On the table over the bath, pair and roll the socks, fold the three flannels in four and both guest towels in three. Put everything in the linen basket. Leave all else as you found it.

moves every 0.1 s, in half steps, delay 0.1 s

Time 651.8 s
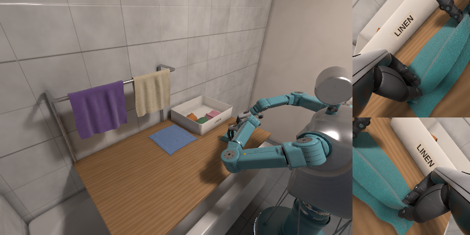C531 R618678519501600498409502542007t516529626i521550625m504553626e711626530 L593678482504600498558497419001t515463626i522448626m504448625e566649404

R500474503483500481500 L494476503481500479500
R498480504481500479500 L493482504479500476500
R500486506481500476500 L491488505477500475500
R497494505481500476500 L490494507477500475500
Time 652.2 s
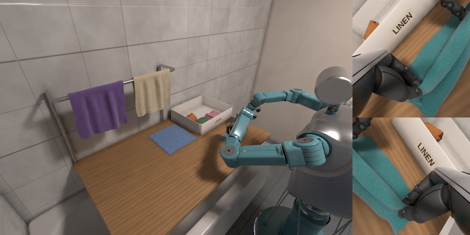C531 R619673519515598485411520540007t516529626i521549625m504553626e705622529 L592673482519597484556476421000t515463626i522448626m504448625e566646409

R495498507480500478500 L491498508477500475500
R495502507480500478500 L488502508477500475500e502476523
R494504508480500478500 L487504512477500475500e499468523
R494504508481500476500 L482504513477500475500e504474529
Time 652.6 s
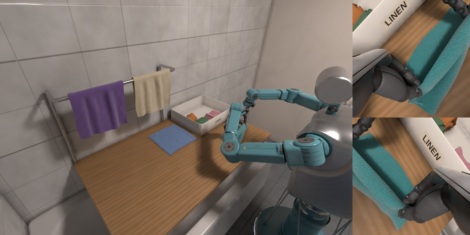C531 R619672520531590471416541535006t516529626i521549625m504552626e696621526 L591672483537587468549453427000t515464626i522448626m504449625e567641414

R492504509481500476500 L481504515477500475500
R492504509483500481500 L482504513480500478500
R494504508484500482500 L484504512483500481500e514480531
R495504507488500487500 L487504509487500485500e509478525
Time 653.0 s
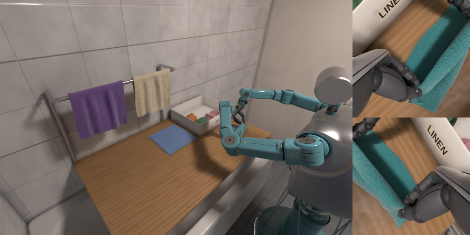C531 R618673521545579459424558528006t516529626i521549625m504552626e684622521 L588673486552573455539434436000t515464626i522448626m504449625e570638421

R496502504493500490500 L490504507492500491500e506482516
L496502504496500496500e504490507
R499500501 L499500501
R501502501500498500500
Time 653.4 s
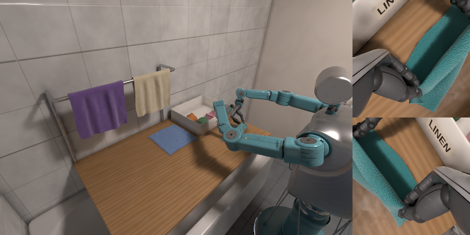C531 R617673521549574455427564526006t516530626i521549625m504552625e680621518 L586673487556567451534427440000t515464626i522448626m504449625e571635424

hold
R500500500
hold
hold
hold
